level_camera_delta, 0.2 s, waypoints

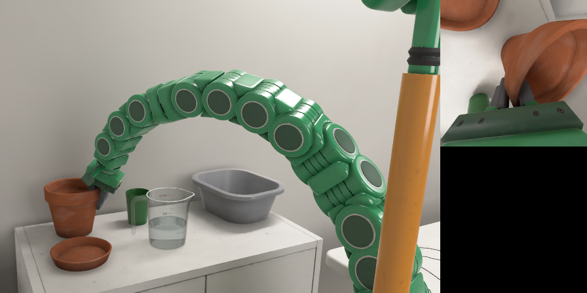R -343 437 1178, -36 89 28, -92 -39 8, 23. Camera 529, 1 21 98, 100 -5 0

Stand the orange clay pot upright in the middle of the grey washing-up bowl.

R500476500500499502477
